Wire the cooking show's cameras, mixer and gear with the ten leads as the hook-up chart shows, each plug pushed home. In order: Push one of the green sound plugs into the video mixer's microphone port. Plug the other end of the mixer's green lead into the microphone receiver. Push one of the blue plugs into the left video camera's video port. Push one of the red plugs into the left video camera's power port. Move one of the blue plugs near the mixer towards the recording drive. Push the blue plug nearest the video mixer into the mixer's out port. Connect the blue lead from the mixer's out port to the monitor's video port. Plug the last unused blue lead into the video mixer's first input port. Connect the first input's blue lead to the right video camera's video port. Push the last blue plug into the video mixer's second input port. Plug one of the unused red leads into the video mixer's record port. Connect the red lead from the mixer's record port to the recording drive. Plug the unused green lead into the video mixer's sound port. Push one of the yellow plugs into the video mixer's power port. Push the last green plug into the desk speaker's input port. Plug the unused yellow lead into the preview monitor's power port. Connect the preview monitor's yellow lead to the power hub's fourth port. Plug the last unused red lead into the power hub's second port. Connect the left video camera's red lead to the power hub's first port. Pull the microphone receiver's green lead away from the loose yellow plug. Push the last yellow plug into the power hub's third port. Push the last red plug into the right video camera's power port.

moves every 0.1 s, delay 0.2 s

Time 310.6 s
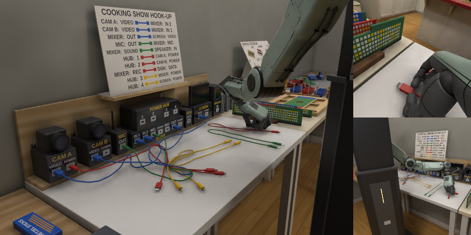C516 R596606577513593533589504455005t522539628i525572631m508554576r486552567e574536485

Ri500501500
hold
hold
Rm500500501r500500501
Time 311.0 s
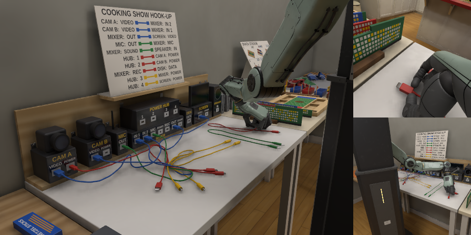C516 R596606577513593533589504455006t522538628i525573631m508554576r486552567e574536485

Rt500504500i500496500m500498514r500496513
R501500501t500505500i500495500
Rt500501500i500498500
Rt501508496i501492495m500501501r500500501
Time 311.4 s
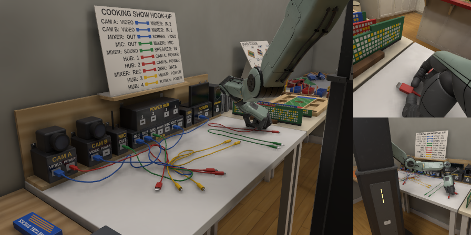C516 R596606577513593533589504455005t522539629i524573631m508553579r486551570e574536485

Rt502517491i503484490m500500497r500500497
Rt503523486i504479486m500500496
Rm500500496r500500496
Rt504524487i505478486m500500496r500500496
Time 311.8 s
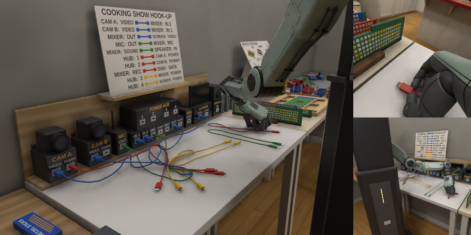C516 R597606578513593533589504455002t522541628i524571630m508552588r486548578e574536485

Ri504477486m500500496
R500496500m500500496r500501497
R500491499m500500496r500501497
R498483498500499500500
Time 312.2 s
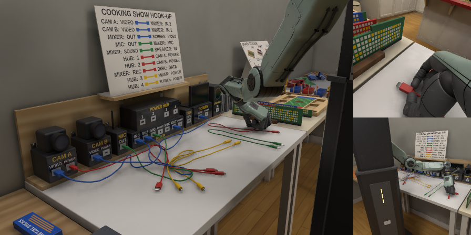C516 R597606578513593533589504455001t522541628i524571631m508552582r486548573e574536485

R493475497500496500500i505477485m500501497r500501497
R486473493500492500500
R479475488500488500500
R473478483500485500500t503523486m500501498r500502498
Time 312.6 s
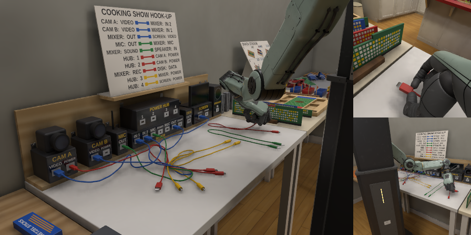C516 R595598577512593534591504458001t522541629i524571631m508553578r486549570e574539482

R469482480500482499500
R467484477500481499500
R466486476500481500500
R466488476500481500500
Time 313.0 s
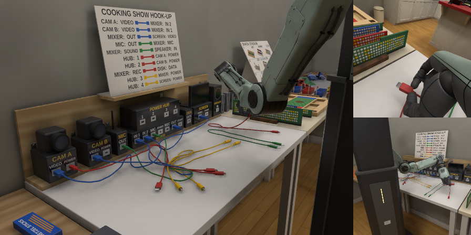C516 R583588570504593536598504479002t522541629i524571631m508554576r486552568e571548470

R466490476500482500500
R465493476500482500500
R465498476500482500500
R464501476500482501500
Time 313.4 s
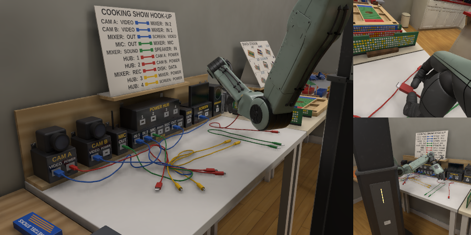C516 R568582559494593536600503508002t522541629i524571631m508554575r486552567e570555456

R463503476500482501500
R463504476499482500500
R464504477500482500500
R463505479501483500500
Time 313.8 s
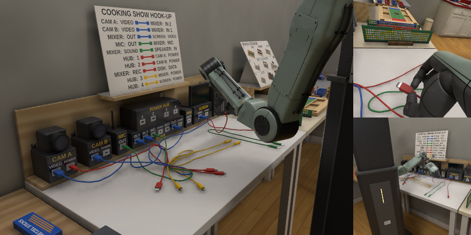C516 R551582549485593533594503535002t522541629i524571631m508554575r486552567e571559444

R463508481501484498500
R462511483502484497500
R461514485503484496500
R461514487504485496500
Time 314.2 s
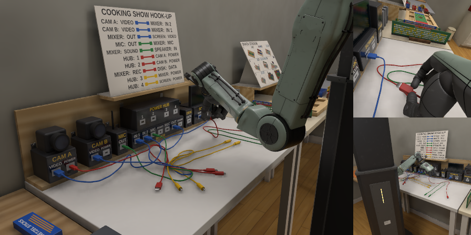C516 R534584539479593529581500558002t522541629i524571631m508554575r486552567e571561436

R461514487504485496500
R463514490504486497500
R467513496504489498500
R473510502503493499500
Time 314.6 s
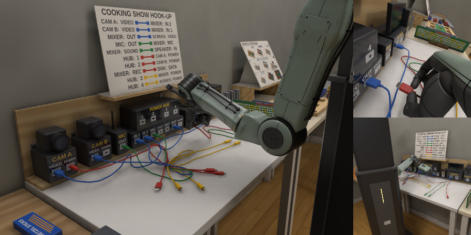C516 R516591533479593529565491575002t522541629i524571631m508554575r486552567e570562431

R479507507
R486504508500499501500
R492501506t504525486i505476485
R497499503
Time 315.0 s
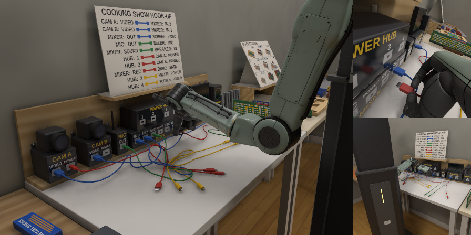C516 R504595533478593530556486582002t522541629i524571631m508554575r486552567e567561433

R499499501
hold
hold
hold
